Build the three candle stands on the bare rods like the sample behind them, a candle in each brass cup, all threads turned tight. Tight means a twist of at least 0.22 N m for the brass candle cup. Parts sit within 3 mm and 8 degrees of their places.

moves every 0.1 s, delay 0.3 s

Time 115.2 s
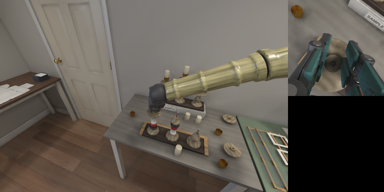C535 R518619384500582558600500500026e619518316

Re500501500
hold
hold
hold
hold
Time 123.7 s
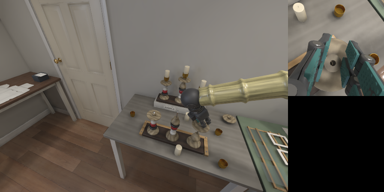C535 R582621359554582520534500406027e644519295

R500515500
R499506499500500501500
R499501500500500501519
R500500500
hold
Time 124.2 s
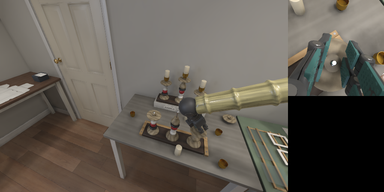C535 R583631359554582520534500406027e643524299

hold
hold
hold
R507490505
R517482511e510495485
R534484519e517500479
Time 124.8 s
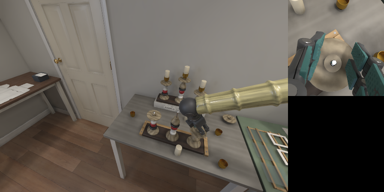C535 R583631359554582520534500406046e644524299

R549493527e522507477
R557501533e521511480
R557506533500499499503e519513484
R556508533500498499500e517515487
R557510533501497499500e515515489
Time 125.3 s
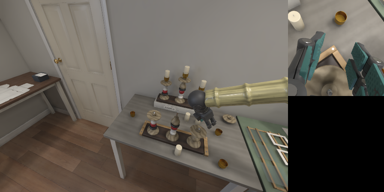C535 R596626367553582520534500406046e651524291

R557511533501497499500e513515491
R557513532500497500500e511516494
R555514532501497500500e509517497
R555516532501497499500e507517500
R554519532e504518505
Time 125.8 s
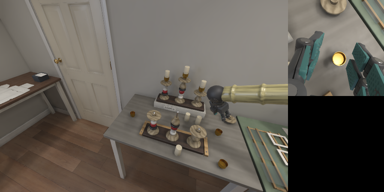C535 R627630385553582521537499407049e659532285

R553520532501498500500e502519508
R550524529e500520511
R542527524501499499500e498520513
R526525517e498519512
R512521509
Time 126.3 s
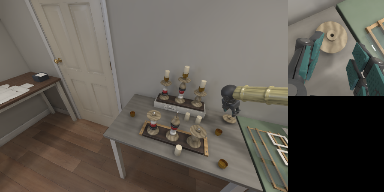C535 R660641404552583523541500409049e662544287

R503512503
hold
hold
hold
R499509500
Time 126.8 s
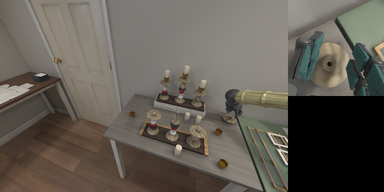C535 R670651410552582523541500409049e661549291

R499519500
R499520500
R499513501
R500505500
hold
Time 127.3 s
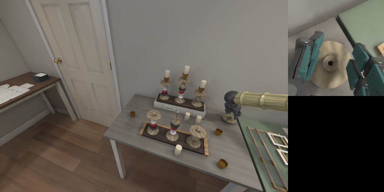C535 R670655410552582524541500409049e660551293

hold
hold
R499500500500500500460
R499499500500500500460e502503498
R499499500500500500460
R500500499500500500465
